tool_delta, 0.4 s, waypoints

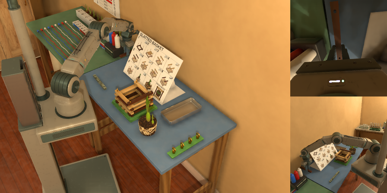R -148 1233 1852, -7 99 10, 60 12 -79, 17. Base. Camera 1298, -1 66 75, 100 2 0

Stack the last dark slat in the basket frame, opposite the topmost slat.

R408515390497500501483 B500500500
